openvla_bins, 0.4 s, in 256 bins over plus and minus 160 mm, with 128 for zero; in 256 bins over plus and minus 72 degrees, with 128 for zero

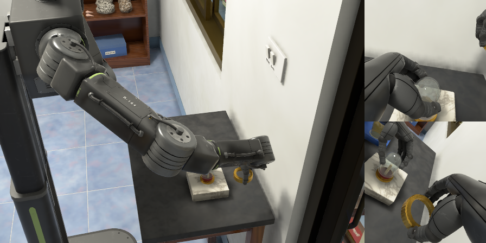R 183 155 1306, 0 79 62, -1 -62 79, 49, tips 13 9 105, 17 71 105, 4 70 105, -11 62 102, -23 65 92. L 85 141 1418, 44 89 5, -76 41 -50, 33, tips 12 -15 105, 18 -59 106, 4 -62 106, -11 -58 102, -23 -56 92. Base. Camera 1088, 0 -79 -62

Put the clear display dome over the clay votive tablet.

128 128 128 128 128 128 108 128 128 128 128 128 128 128 128 128 128 128 128 128 128 128 128 128 128 128 128 128 55 129 123 126 128 129 127 128 129 127 128 128 128 128 128 128 128 128 128
